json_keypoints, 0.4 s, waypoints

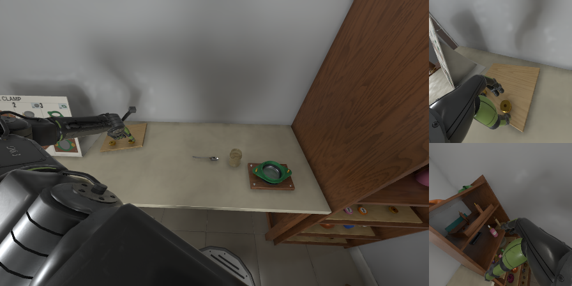R 206 -453 431, 80 47 -37, 53 -85 6, 96, tips 15 -12 123, 21 106 124, 4 106 125, -13 107 122, -28 104 102. L 356 717 58, 24 0 -97, -5 -100 -1, 49, tips 15 -15 124, 24 -79 126, 6 -79 125, -10 -40 66, -22 -39 60. Base. Head 29 47. Camera 88 40 619, 59 33 -73, 49 -87 0
{"right": {"points": [109.4, -509.7, 475.0, 175.2, -404.1, 427.3, 236.2, -502.5, 434.6], "thumb": [14.9, -12.0, 123.1], "index": [21.1, 105.6, 124.2], "middle": [3.9, 106.3, 125.3], "ring": [-12.5, 106.7, 121.6], "little": [-28.2, 104.4, 102.2]}, "left": {"points": [327.6, 717.6, 174.4, 354.4, 682.9, 57.5, 358.1, 752.0, 58.3], "thumb": [15.0, -15.1, 124.3], "index": [23.8, -79.1, 125.6], "middle": [6.2, -79.5, 125.1], "ring": [-10.0, -40.3, 66.3], "little": [-21.6, -39.2, 60.0]}, "base": [0.0, 0.0, 0.000], "head": [0.508, 0.824]}

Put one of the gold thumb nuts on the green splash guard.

{"right": {"points": [109.4, -510.1, 474.9, 175.2, -404.5, 427.2, 236.2, -502.9, 434.4]}, "left": {"points": [327.4, 718.3, 150.4, 354.7, 689.7, 33.7, 357.8, 745.2, 34.1], "thumb": [15.1, -21.0, 124.3], "index": [23.8, -73.5, 125.6], "middle": [6.2, -75.0, 125.1], "ring": [-10.1, -40.4, 65.5], "little": [-20.6, -39.2, 58.0]}, "base": [-0.4, 0.2, 0.000]}
